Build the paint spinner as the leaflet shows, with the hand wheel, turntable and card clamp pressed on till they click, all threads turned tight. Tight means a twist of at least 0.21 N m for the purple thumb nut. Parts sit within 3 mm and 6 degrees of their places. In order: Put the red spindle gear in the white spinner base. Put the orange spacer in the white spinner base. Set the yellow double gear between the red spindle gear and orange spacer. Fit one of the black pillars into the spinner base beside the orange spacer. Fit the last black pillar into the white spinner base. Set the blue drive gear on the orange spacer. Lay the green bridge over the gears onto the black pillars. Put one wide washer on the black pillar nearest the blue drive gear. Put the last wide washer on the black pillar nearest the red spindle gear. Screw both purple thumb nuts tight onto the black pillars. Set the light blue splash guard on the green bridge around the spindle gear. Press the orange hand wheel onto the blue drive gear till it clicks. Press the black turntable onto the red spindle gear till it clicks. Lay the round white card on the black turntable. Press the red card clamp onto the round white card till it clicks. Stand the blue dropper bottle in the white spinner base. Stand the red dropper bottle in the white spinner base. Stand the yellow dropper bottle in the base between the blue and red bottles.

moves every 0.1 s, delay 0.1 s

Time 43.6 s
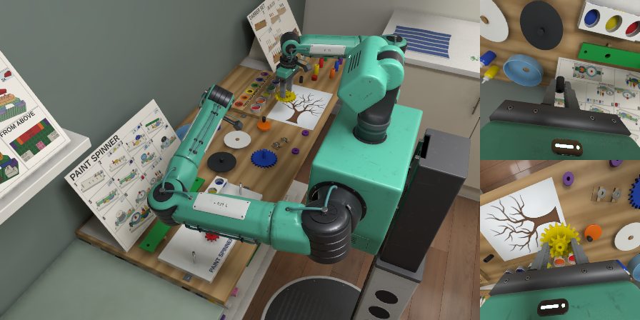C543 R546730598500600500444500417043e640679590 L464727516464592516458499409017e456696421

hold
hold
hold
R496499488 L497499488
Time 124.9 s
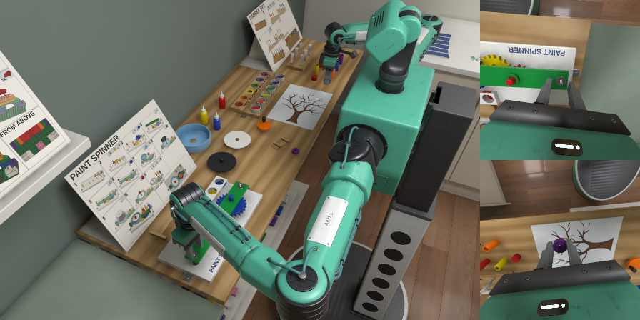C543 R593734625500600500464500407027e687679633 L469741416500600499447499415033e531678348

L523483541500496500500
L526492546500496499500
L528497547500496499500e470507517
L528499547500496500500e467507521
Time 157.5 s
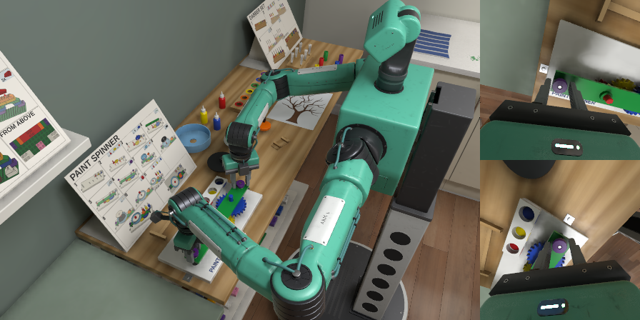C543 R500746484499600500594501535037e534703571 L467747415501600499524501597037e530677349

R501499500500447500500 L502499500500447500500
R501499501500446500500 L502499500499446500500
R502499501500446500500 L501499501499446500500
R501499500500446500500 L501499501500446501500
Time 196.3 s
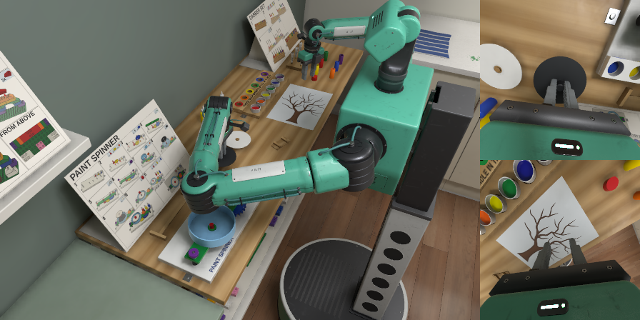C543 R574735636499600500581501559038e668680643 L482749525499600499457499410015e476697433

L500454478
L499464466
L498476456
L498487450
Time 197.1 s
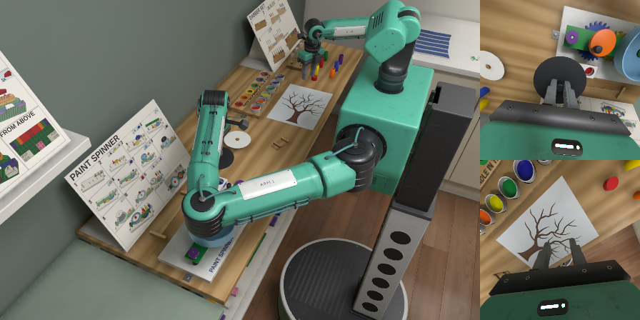C543 R574734636499600500581501559038e668680643 L481726493499600500457499410015e481686402

L498500447
L498500447
L498500447
L498499447
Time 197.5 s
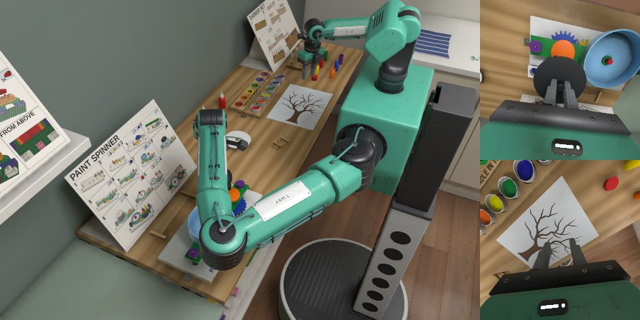C543 R574734636499600500581501559038e668680643 L480726470500600500457500410015e494684379

L498500449
L499504454
L499507461
L499508472
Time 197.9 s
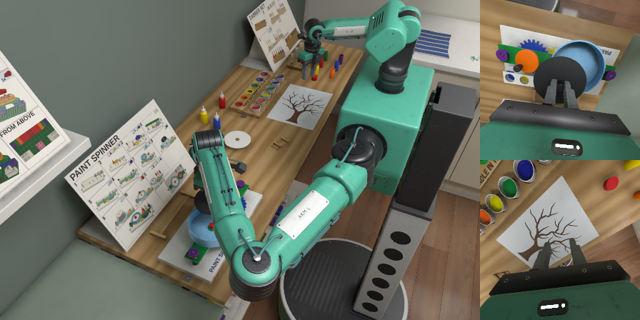C543 R574734636499600500581501559038e668680643 L479727448500600500457500410015e510682361

L500510483
L500509491
L500507496500501500500
L501504498
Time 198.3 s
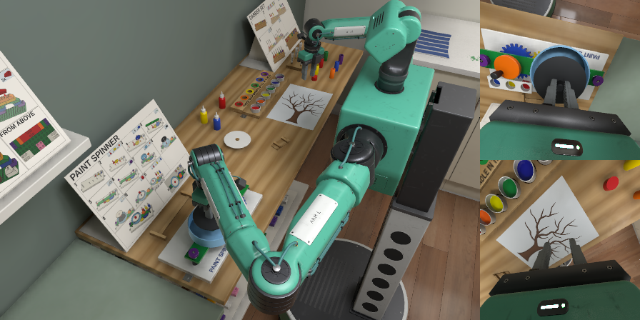C543 R574734636499600500581501559038e668680643 L479732439500600499457499410015e518681355

L501503499
hold
hold
hold
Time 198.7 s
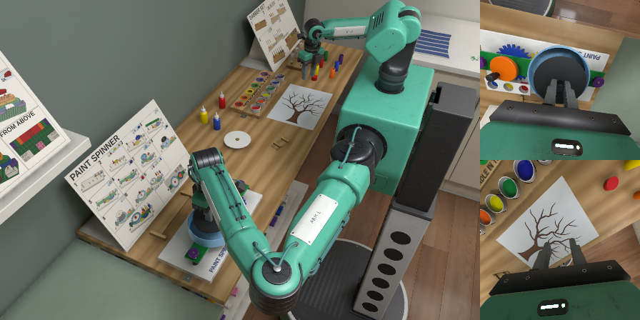C543 R574734636499600500581501559038e668680643 L479733439500600499456499410015e519682355

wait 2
L502499501
hold
L501499500
hold
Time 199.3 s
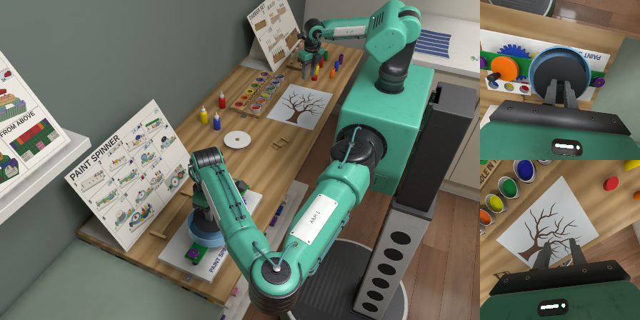C543 R574734636499600500581501559038e668680643 L479733439500600499456499410015e518682355

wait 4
L501504499
L501508499
L501508499
L501506499
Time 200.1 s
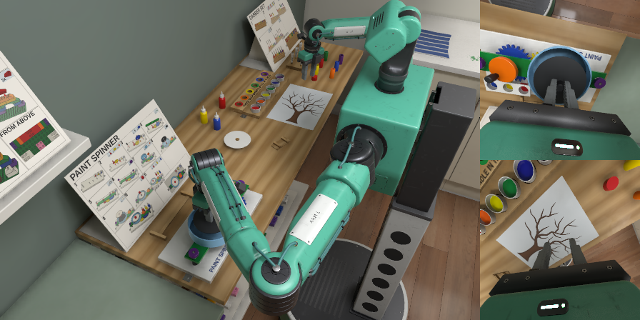C543 R574734636499600500581501559038e668680643 L479735439500600499456500410015e518682355

L500506500
L498506500
L499505500
L501504500
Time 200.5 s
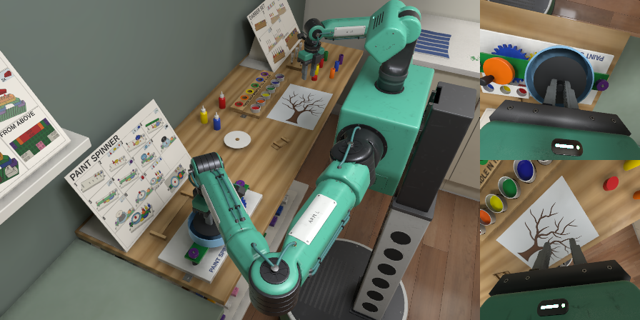C543 R574734636499600500581501559038e668680643 L478738439500600499456499410015e518682355

hold
L501500499
hold
hold
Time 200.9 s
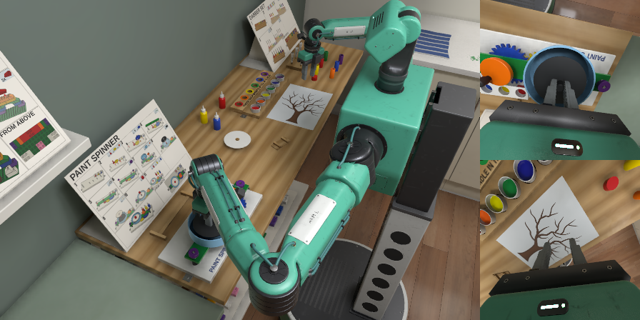C543 R574734636499600500581501559038e668680643 L478740439500600499456499410015e518682355

L501505500
L501511500
L501512500
L501515499
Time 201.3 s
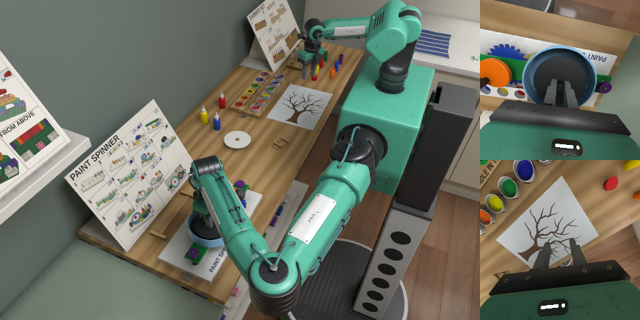C543 R574734636499600500581501559038e668680643 L478741439500600499456499410015e518683356

L500516499
hold
hold
hold
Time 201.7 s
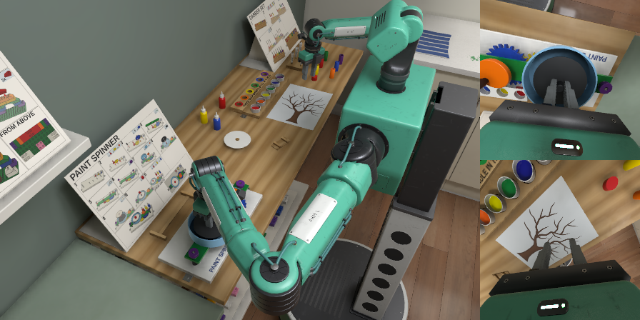C543 R574735636499600500581501559038e667680643 L478742439499600499456499410015e518683356

L501508499
L501501499
L500494499
L501487499
L501483499
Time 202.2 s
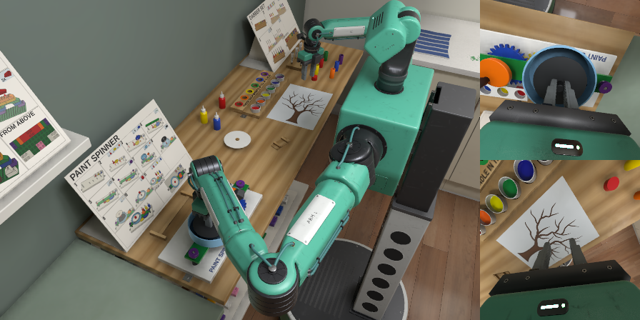C543 R574735636499600500581501559038e667680643 L478740439501600499456500410015e518683356

L501484500
L501491500
hold
hold
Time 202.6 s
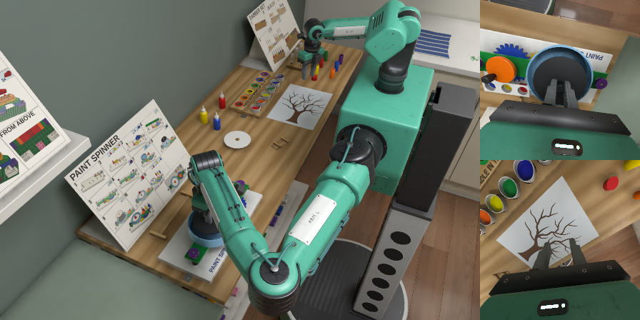C543 R574734636499600500581501559038e668680643 L478736439500600499456500410015e518682356

hold
L501502499
L501508499
L501513500
L501512500
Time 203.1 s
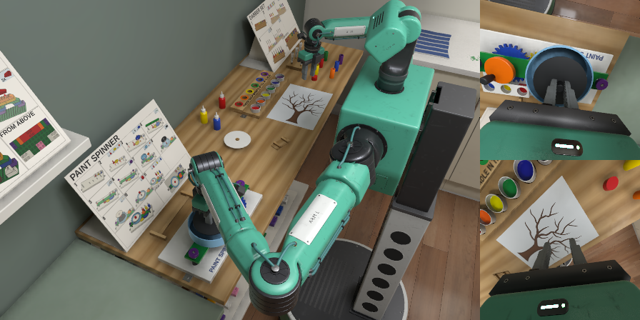C543 R574734636499600500581501559038e668680643 L478738439500600499456499410015e518682355

L501507499
hold
hold
hold
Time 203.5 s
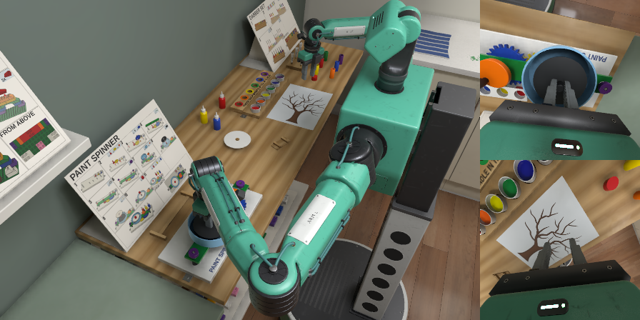C543 R574734636499600500581501559038e668680643 L478742439500600499456499410015e518683355

L501500500500500500510
hold
hold
hold
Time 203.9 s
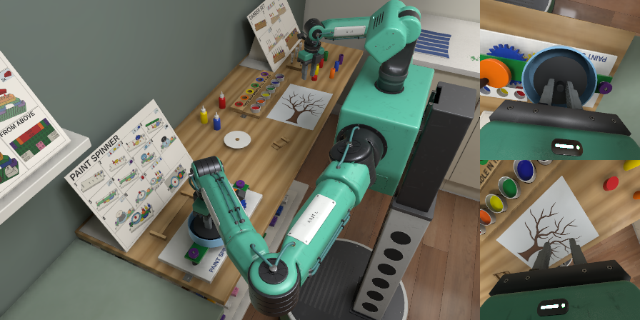C543 R574734636499600500581501559038e668680643 L478742439500600499456499410025e518683356

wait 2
L500488499
L501477502
L504475518e483499512
L507479535500500500540e469500523
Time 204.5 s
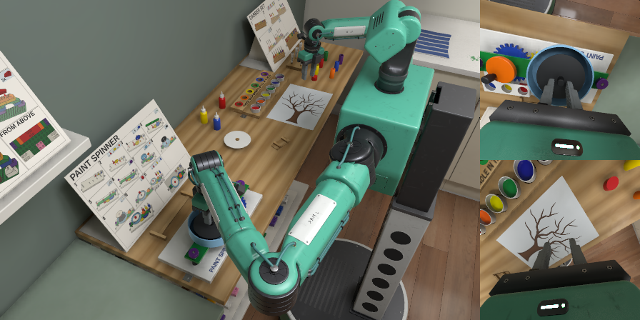C543 R574734636499600500581501559038e668680643 L479735440500600500457500410025e518682356

L508487545500500500540e462504532
L509494550500500500540
L509498551500500500540
L509499551500500500540
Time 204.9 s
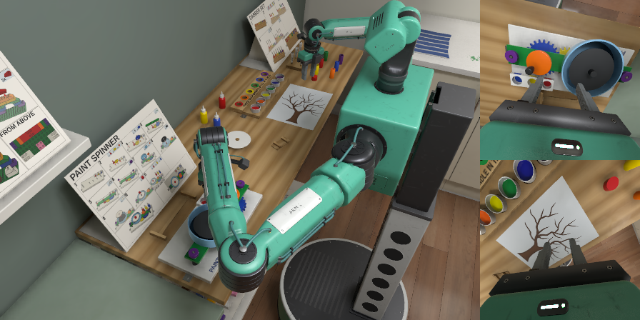C543 R574735636499600500581501559038e668680643 L481731461500600499456499410079e502684369

L510499550500500500521
L510499551
L510500551
L509500551e476501553
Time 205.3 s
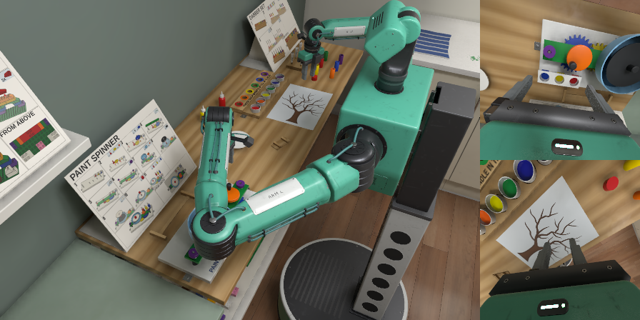C543 R574734636499600500581501559038e668680643 L485731484500600499457499410110e487687390

L509499551
L509499550
L509500550
L509500551
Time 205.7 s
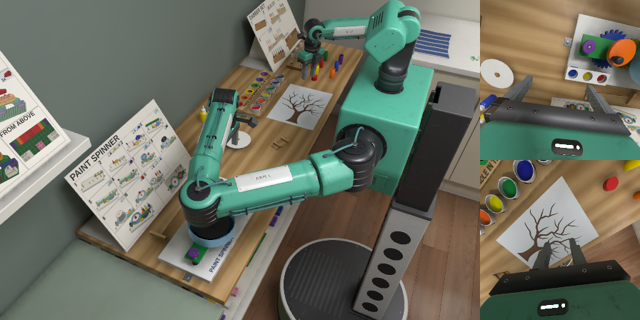C543 R574735636499600500581501559038e668680643 L489731508500600498457498410110e477688414

L510499551
L510499550
L509499550e500497550
L508500550
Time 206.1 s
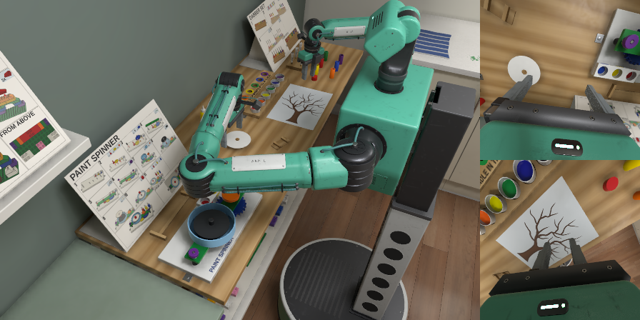C543 R574735636499600500581501559038e668680643 L492731531500600498456498410110e474689439

L508504549
L508511546
L507521536
L504528524
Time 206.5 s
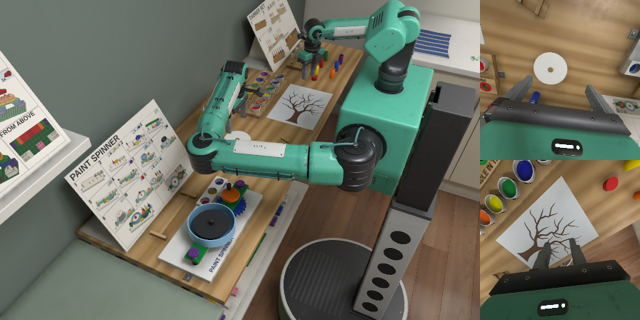C543 R574735637499600500581501559038e668680643 L496735553500600498457498410110e477689461

L502526512
L501519503
L500513500
L500509499
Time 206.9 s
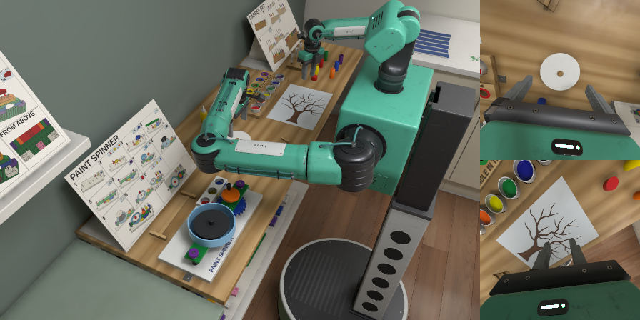C543 R574734636499600500581501559038e668680643 L496745558500600499456499410110e479695468

L500505499e500499499
L500503499e500499499
hold
hold
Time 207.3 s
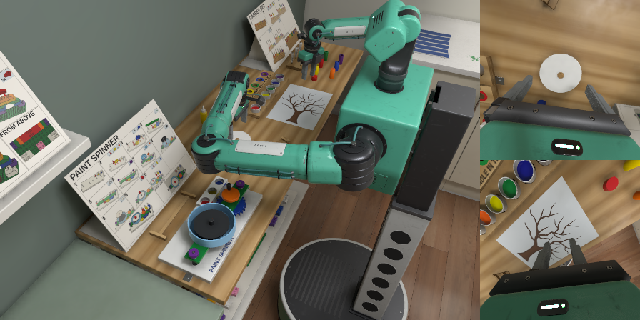C543 R574735636499600500581501559038e668680643 L496748558500600499456499410110e480695468

hold
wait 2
L500499497
hold
hold
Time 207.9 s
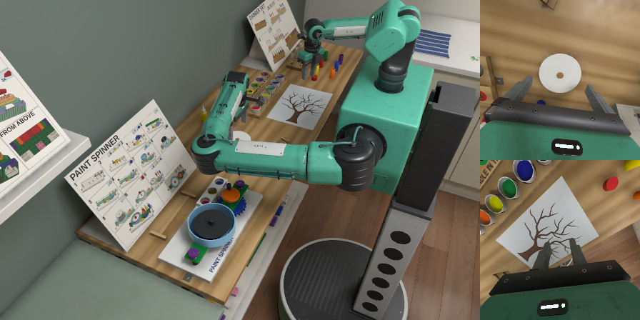C543 R574735636499600500581501559038e668680643 L496748558499600499456499410110e479696467

L501499499
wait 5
L500510497505500498500
L499521496508500496500
L499523496506500497500
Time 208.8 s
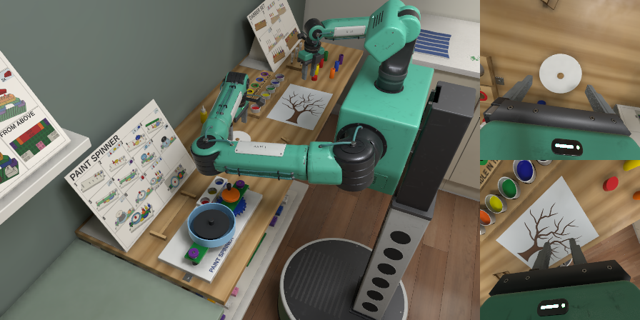C543 R574735637499600500581501559038e668680643 L496750558500600502456502410110e479697465

L500519497
L501513499
L501508500
L502503502
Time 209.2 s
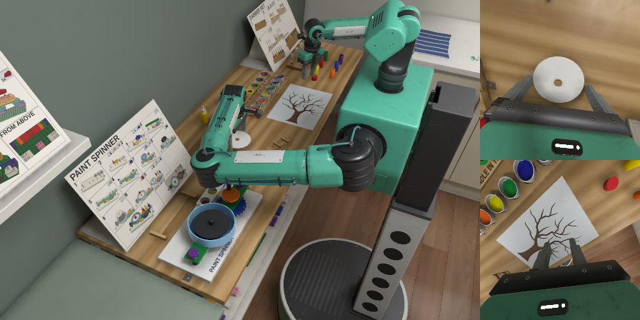C543 R574734636499600500581501559038e668680643 L496758557503600507456508410110e480704461

L502500502
L502501501496500502500
L501502500492500504500
hold
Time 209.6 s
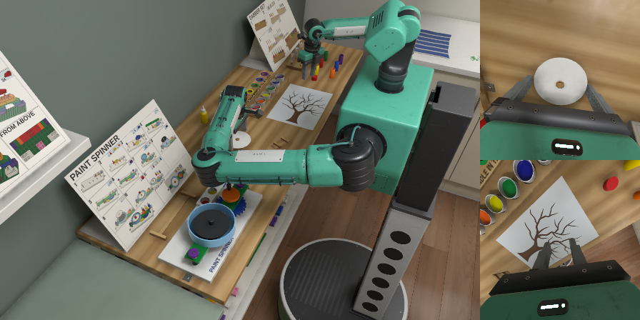C543 R574734636499600500581501559038e668680643 L496760558502600504456505410110e480704464

hold
hold
L500499498500500500497
hold
